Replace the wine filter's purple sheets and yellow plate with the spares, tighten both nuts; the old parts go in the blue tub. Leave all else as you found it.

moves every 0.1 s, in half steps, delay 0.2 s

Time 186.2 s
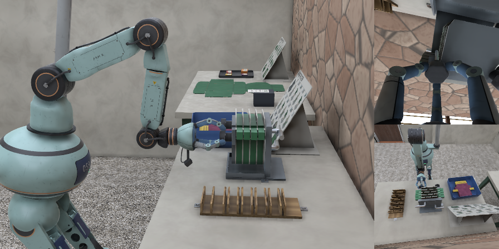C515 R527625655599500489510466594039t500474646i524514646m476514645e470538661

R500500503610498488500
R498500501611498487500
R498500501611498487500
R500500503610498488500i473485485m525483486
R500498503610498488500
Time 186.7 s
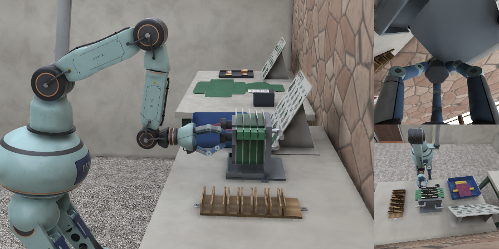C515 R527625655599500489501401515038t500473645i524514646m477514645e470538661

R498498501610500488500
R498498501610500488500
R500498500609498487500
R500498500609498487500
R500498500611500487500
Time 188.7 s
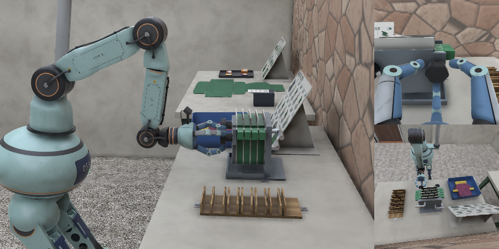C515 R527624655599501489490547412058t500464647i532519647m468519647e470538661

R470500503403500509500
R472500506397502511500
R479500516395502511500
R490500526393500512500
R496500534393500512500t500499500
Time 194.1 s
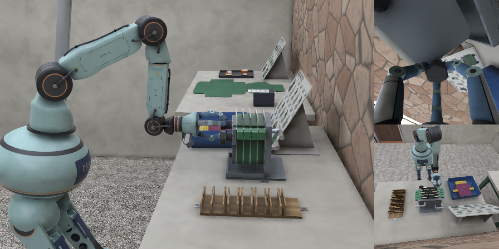C515 R531625694599500489511527596038t500473646i524514646m477514646e467538695

R499500498611500487500
R500500500610500488500
R500500500611498487500
R499500498609498487500
R500500500609500487500
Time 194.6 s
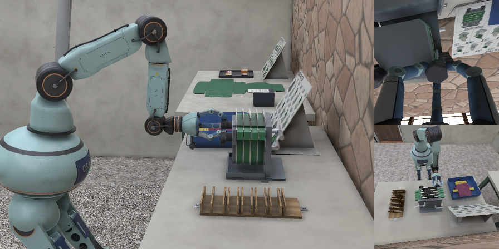C515 R531625694599500489507422562038t500473646i524514646m477514646e467538695

R500500500610500488500
R500500500610498488500
R500500500611498487500
R500500500610500488500
R500500500611500487500
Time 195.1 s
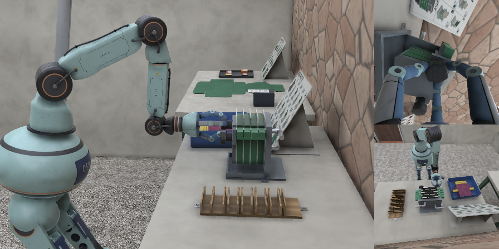C515 R531625694599500489498403474038t500473646i524514646m477514646e467538695

R500500500611500487500
R500500500611500487500
R500500500611500487500
R500500500611500487500
R500500500610500488500
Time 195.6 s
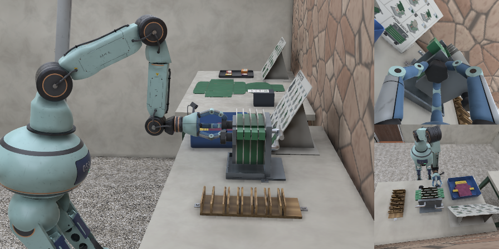C515 R531625694599500489489475404038t500473646i524514646m477514646e467538695

R500500500611500487500
R500500500609500487500
R500500500609500487500
R500500500611500487500
R500500500603498489500t500517493i478487489m520487489
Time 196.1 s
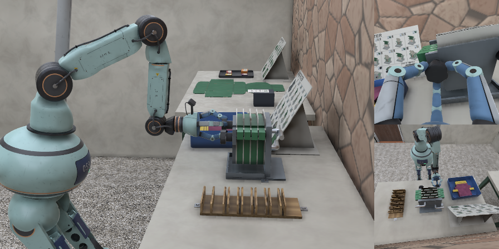C515 R532625694599500489492572431038t500473646i524514646m477514646e467538695

R500500500562498492500t500506498i492495497m507495497
R499500498523500497500t500499500i501501500m499501500
Rt500497500i503502500m498502500
R500500500t500496500i504502500m497502500
hold
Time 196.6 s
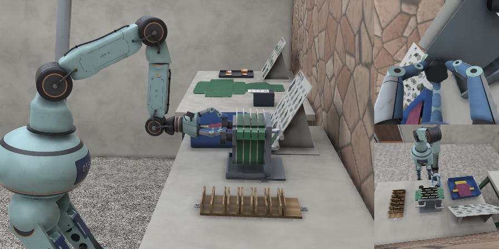C515 R531625694599500489498599484043t500470646i526515646m475515646e467538695

Rt500499500m498501500
Rt500499500i501501500m497501500
R500500500493500501500t500499500i501501500
R500500500454500505500t500498500
R500500500412500510500
R499500498393502512500
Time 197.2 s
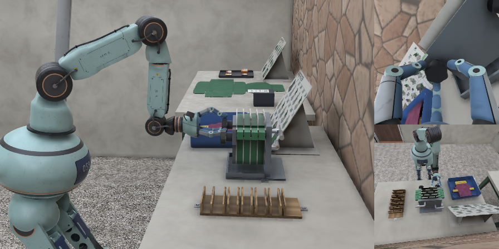C515 R532625694599500489498598482050t500467646i529516646m471517646e467538695

R499500498390502512500
R500500500390500512500
R501500502390500512500
R500500500389500513500
R500500500390500512500
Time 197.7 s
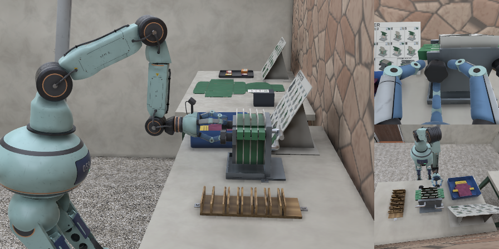C515 R531625694599500489490531406052t500466646i529517646m471517646e467538695

R500500500390500512500
R500500500389502513500
R500500500391502513500
R500500500393500512500
R500498500390500512500
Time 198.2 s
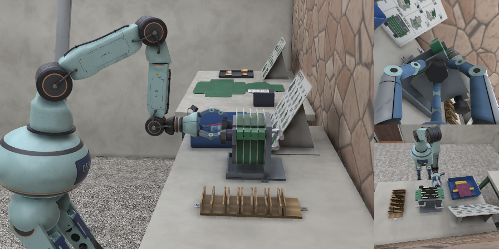C515 R531625694599500489491440420052t500466646i529517646m471517646e467538695

R500500500389500513500
R500500500390500512500
R500500500392500510500
R500500500390502512500
R500500500389502513500
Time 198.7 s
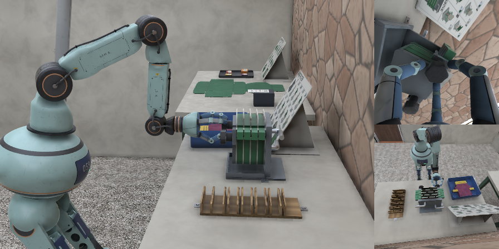C515 R531625694599500490502402522052t500466646i529517646m471517646e467538695

R500500500389502513500
R500500500389502513500
R500500500390500512500
R500500500390500512500
R500500500390502512500
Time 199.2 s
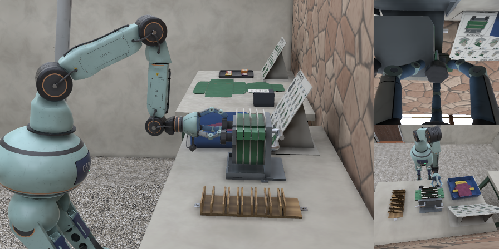C515 R531625694599500489510461592052t500466646i529517646m471517646e467538695

R500500500389502513500
R500500500389500513500
R500500500390500512500
R500500500392500510500
R500500500399502510500t500505500i495497500m505498500
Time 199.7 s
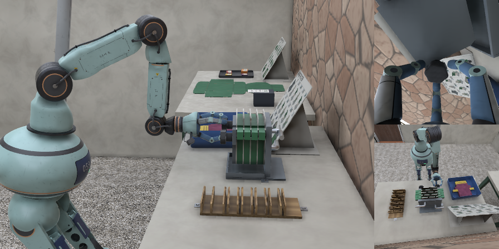C515 R531625694599500489508562578052t500466646i529517646m471517646e467538695

R500500500438502508500t500511500i490494500m510495500
Rt500511500m509495500
R500500500497500500500t500502500i496498499m503498499
Rt500509495i486492493m514492493
Rt500518491i476486486m525486486
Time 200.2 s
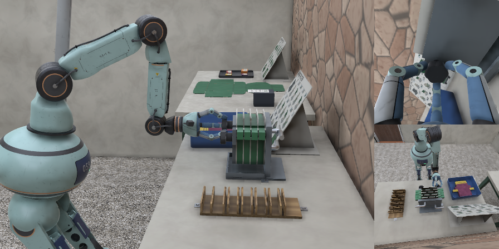C515 R531625694599500489502598520041t500472647i525514647m475515647e467538695

Rt500522489i473484483m528484483
Rt500521490
hold
Ri474485485m527485485
hold
R498500501507500499500
R498500501545500496500
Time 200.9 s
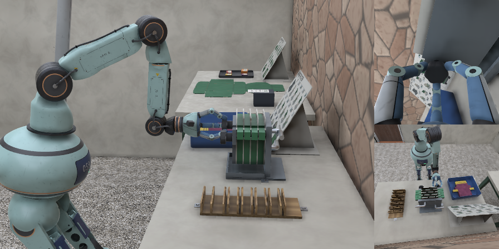C515 R532625694599500489502598520038t500473645i523513646m476514646e467538695

R498500501584498491500
R498500501603498489500
R498500501607500488500
R498500501605500489500
R498500501605498489500
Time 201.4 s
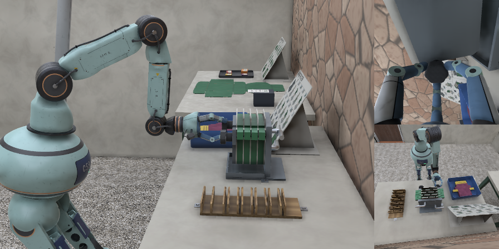C515 R532625694599500489508566574038t500473645i524513646m477514646e467538695

R498500501607500488500
R498500501607500488500
R500500503607498488500
R500500503607498488500i473486485m526483485
R498500501605500489500
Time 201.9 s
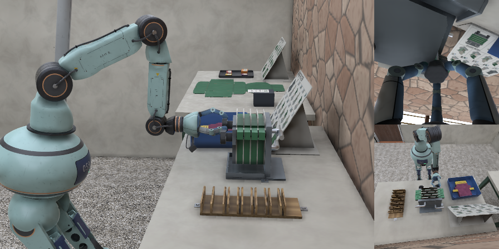C515 R532625694599500489510461592038t500472645i524512646m477514646e467538695

R500500503607500488500
R500500503607498488500
R498500501607498488500
R498500501607500488500
R500500503607500488500
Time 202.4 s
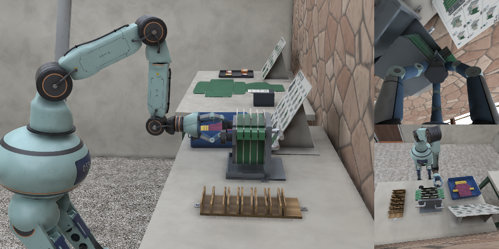C515 R532625694599500489502401516038t500473645i523513646m476514646e467538695

R498500501609498487500
R498498501609498487500
R498498501607500488500
R498500501607500488500
R498500501607498488500
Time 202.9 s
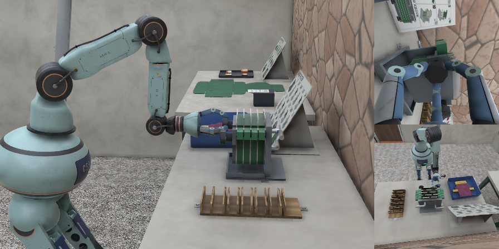C515 R532625694599500489493427432038t500473645i523513646m476514646e467538695

R498500501601498487500
R498500501577500491500
R498498501552500495500
R498498501541500494500
R498500501538500493500
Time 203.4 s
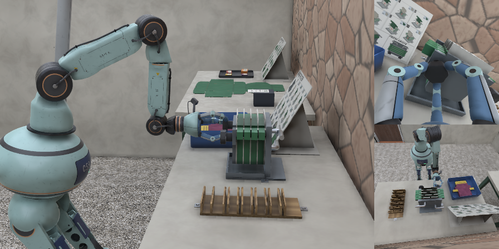C515 R532625694599501489489505401038t500473645i523513646m476514646e467538695

R498498501538500496500
R498498501538500496500
R498498501538500493500t500520491i472487484m526482484
R498498501538498493500
R498498501539498495500
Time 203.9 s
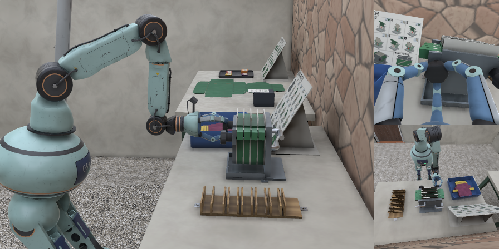C515 R532625694599501489489540409038t500473645i524513646m477515646e467538695

R498498501539500495500
R498498501539500495500
R497498500539500495500
R497498500539500495500
R497498500536500495500
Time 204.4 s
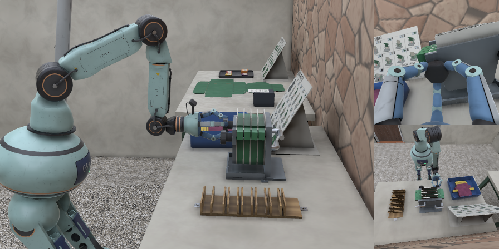C515 R532625694599500489492570429038t500473645i524512646m477515646e467538695

R497498500528500496500i470489484m524480484
R497498500519500498500
R497498500516500498500i468493484m521477485
R497498500516500498500
R500500500498500501500i467494484m520475485
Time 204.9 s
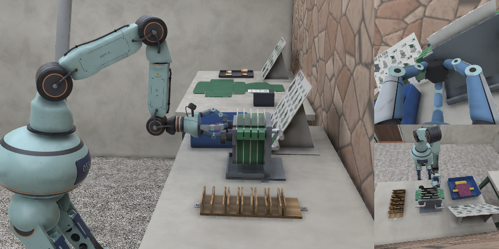C515 R532625694599500489494585448038t500473645i526509646m480517645e467538695

hold
R500500500500500500500i466495484m519474485
hold
Ri466496483m519473484
Rt500517493i470496487m517477487
Rt500507498i488497496m508491496
Rt500499500i501500500m500501500
Rt500497500i502501500m498501500
R500500500t500496500i503503500m496502500
Rt500492500i505506500m491502500
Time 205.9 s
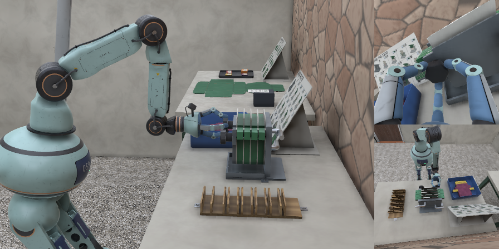C515 R532625694599500489494585448041t500472645i527510646m479518646e467538695

Rt500494501i505507501m491501501
Ri503505501m493500501
Ri500503500m497499501
R493500501486500501500
R486500501467500503500m499499500
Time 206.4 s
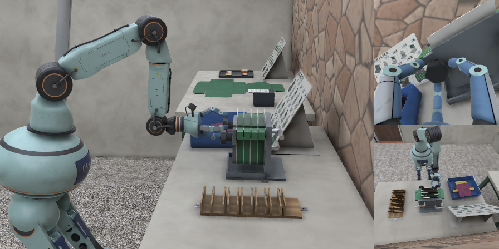C515 R532625694599500489494586449057t500464646i533517647m470520646e467538695

R477500503446500506500
R467500503425500508500
R465500497411500509500
R470500488406500509500
R478500474402502510500
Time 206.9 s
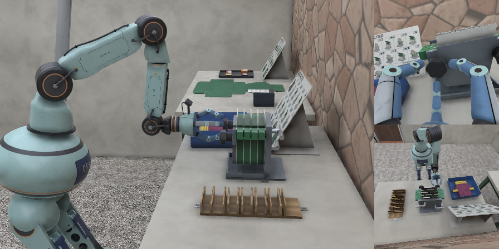C515 R527625694599500489491558419057t500463646i532518646m468518647e467538696

R484500459400502511500
R488500451400500511500
R489500450399500510500
R490500452401500509500
R490502452400500511500
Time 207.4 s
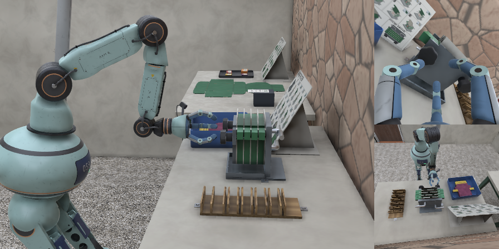C515 R521625685599500489490460409058t500463646i532518646m468518647e469539689

R492502451400502511500
R495500454402502510500
R496500455402500510500
R496500455400500511500
R495500454399502510500
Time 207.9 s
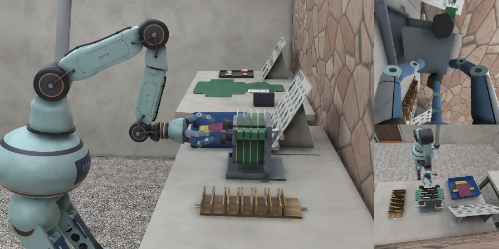C515 R519625672599500489498402480058t500463646i532518646m468518647e471539676

R496500455399500510500
R498502458407500511500
R499500463419502510500
R498500474439500506500
R498500481458500505500
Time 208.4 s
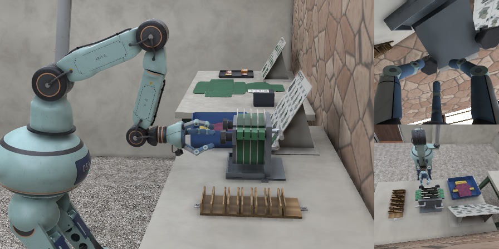C515 R518625660599500489507425566058t500463646i532518646m468518647e471540664

R500500490478500502500
R500500497493500501500
hold
hold
hold
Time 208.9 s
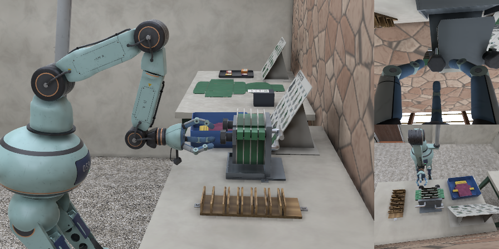C515 R518625656599500490509446584058t500463646i532518646m468518647e471540661

R514500499
R528500496
R533500497
R533500497
R528500496
